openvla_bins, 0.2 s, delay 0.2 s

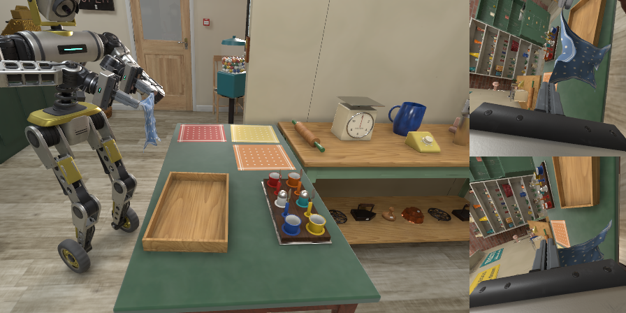R -333 -177 852, 89 41 21, -47 78 42, 2. L -333 -255 1002, 82 56 -14, -46 78 42, 2. Base. Camera 543, 4 -89 -46

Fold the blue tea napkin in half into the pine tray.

128 128 128 128 128 128 3 128 128 128 128 128 128 0 133 128 128
